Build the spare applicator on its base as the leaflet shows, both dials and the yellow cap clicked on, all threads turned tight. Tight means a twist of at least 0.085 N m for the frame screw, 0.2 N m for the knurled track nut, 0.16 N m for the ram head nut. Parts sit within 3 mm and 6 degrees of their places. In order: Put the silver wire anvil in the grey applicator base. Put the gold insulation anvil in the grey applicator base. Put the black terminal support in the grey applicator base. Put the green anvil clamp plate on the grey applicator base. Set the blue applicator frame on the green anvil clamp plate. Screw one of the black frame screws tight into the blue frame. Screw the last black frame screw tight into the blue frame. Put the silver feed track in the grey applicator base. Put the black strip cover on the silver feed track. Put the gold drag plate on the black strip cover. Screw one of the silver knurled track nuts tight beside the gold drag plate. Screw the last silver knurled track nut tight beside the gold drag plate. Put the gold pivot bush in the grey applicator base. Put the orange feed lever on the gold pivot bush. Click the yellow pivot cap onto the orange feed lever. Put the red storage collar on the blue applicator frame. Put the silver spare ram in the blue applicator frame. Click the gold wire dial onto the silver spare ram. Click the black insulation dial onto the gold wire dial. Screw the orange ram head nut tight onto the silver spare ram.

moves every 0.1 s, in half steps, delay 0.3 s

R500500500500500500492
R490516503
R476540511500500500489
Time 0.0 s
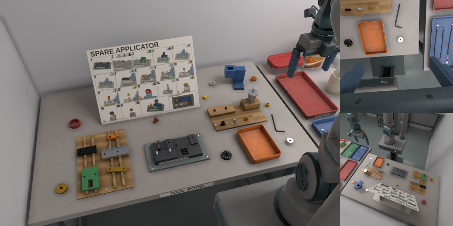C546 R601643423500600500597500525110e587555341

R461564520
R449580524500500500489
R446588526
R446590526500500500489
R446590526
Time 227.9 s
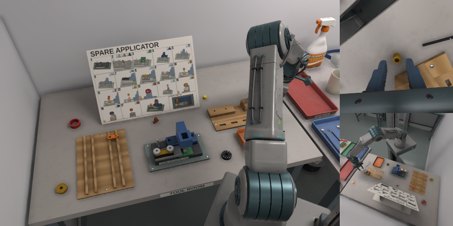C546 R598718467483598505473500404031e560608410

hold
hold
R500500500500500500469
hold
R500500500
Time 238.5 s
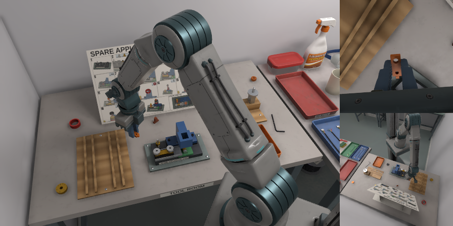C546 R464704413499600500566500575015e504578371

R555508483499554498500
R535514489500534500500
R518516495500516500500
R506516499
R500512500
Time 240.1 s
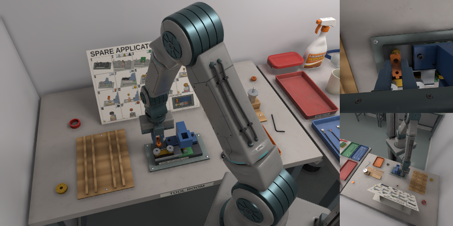C546 R482709407499600500597500523015e506575368

hold
R500502500
hold
hold
R500500500500500500510
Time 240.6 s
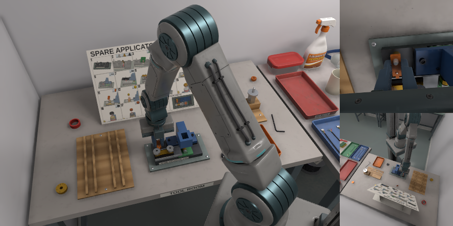C546 R482712407499600500597501524015e505577370

R500500500500500500508
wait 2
R501486502500498500500
R501462502502494499500
R503432505503486501500
R506410506505478502500
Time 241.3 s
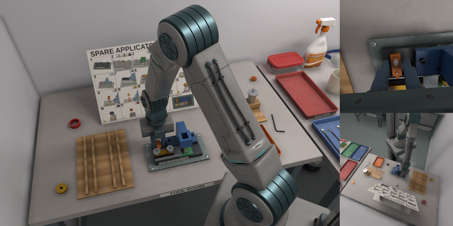C546 R482712408500600500597500524023e505577369

R512400516506472503503
R519402526506468503500
R531424547506466503500
R548454569506466503500
R559480584506468503500
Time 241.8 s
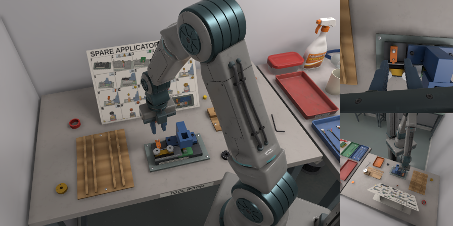C546 R484689411497600505590501543026e518566358

R564494588506470503500
R563500586506470503500
R563502586505470504500
R563500586506472506503
R564500588506472506500
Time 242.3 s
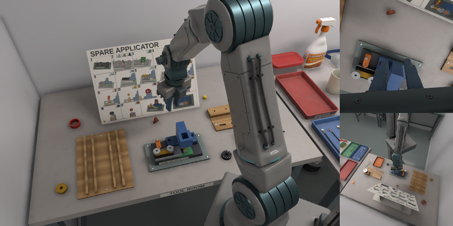C546 R499683431492599509574500567026e527566365

R561498587506470506500
R561500587505470504500
R563500586505472504500
R562500585504472507500
R561506583504470507500
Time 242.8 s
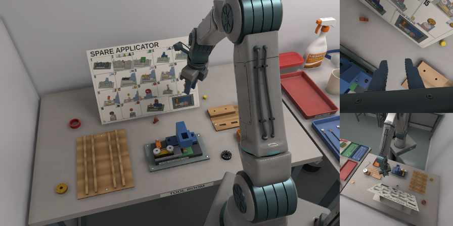C546 R515683454485598510554500584029e538572379

R560520581504468507500
R550544568504466507503
R535572549502466508500
R520592530502468508500
R510602517502470508500
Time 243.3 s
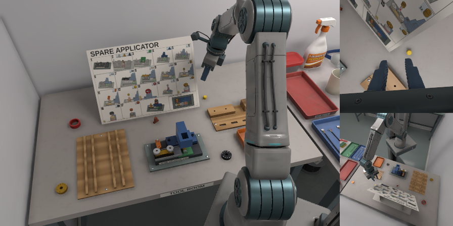C546 R530687475476597507529500596032e550585395

R508594509502474508500
R506576506503480505500
R502548503502488503500
R500520500501494502500
R500504500500498500500
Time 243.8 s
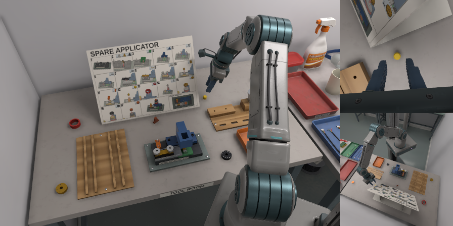C546 R534711480469595501504500600032e559603408

hold
hold
R495514498
R490528499
R488536500499500498500
